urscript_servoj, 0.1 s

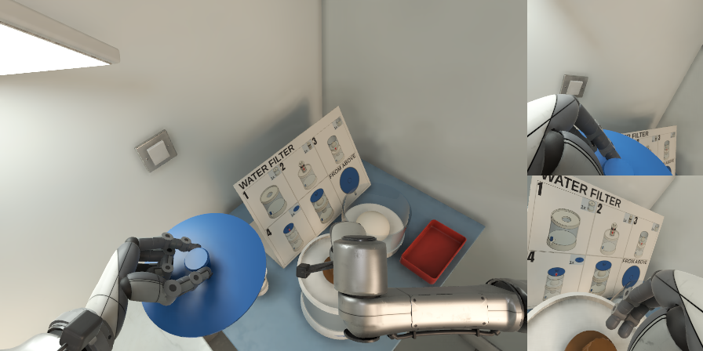R joints 30 27 -48 105 4 -105 90, 614 -193 227, 0 0 -100, 77 -64 0, 49, tips 13 18 134, 26 83 135, 7 83 135, -11 43 71. L joints 53 58 -48 100 -97 35 -121, 639 60 492, -7 -81 -59, -100 8 0, 14, tips 15 -29 133, 16 -72 135, 7 -49 68, -11 -46 60. Torso joints 873. Base. Camera 379 54 889, 61 -28 -74, -55 -83 -14
servoj([0.5276, 0.4793, -0.8312, 1.8306, 0.0619, -1.8241, 1.5755]) # right
rq_move(134) # right
set_thumb([0.013, 0.018, 0.134]) # right
set_index([0.026, 0.083, 0.135]) # right
set_middle([0.007, 0.083, 0.135]) # right
set_ring([-0.011, 0.043, 0.071]) # right
servoj([0.9322, 1.0140, -0.8299, 1.7539, -1.6868, 0.6073, -2.1060]) # left
rq_move(220) # left
set_thumb([0.015, -0.029, 0.133]) # left
set_index([0.016, -0.072, 0.135]) # left
set_middle([0.007, -0.049, 0.068]) # left
set_ring([-0.011, -0.046, 0.060]) # left
set_torso([0.873])
set_base([0.000, 0.000, 0.0000])

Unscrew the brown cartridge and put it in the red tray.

rq_move(135) # right
set_thumb([0.013, 0.019, 0.134]) # right
set_index([0.026, 0.083, 0.136]) # right
servoj([0.9327, 1.0144, -0.8296, 1.7547, -1.6871, 0.6076, -2.1050]) # left
rq_move(254) # left
set_thumb([0.018, -0.065, 0.118]) # left
set_index([0.022, -0.038, 0.120]) # left
set_middle([0.007, -0.048, 0.068]) # left
set_base([0.000, 0.000, 0.0002])
